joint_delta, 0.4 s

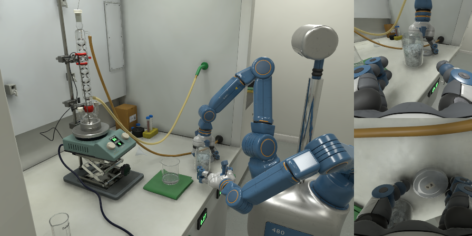R joints 37 -29 -36 144 148 -40 -8, 52 -431 22, 6 -6 -100, -71 70 -8, 69, tips 0 -17 116, 15 75 114, -15 75 115. L joints -27 67 19 96 64 63 -50, 214 -316 61, -72 -70 -3, -70 72 0, 85, tips 0 54 116, 15 -53 117, -15 -53 117. Torso joints 92. Camera 1144 0 637, -84 -43 -34, -46 89 0

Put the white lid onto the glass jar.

R499501497502499507500483t500506500i500489503m500489503 L499501500498500500501499t500500500i500500500m500500500
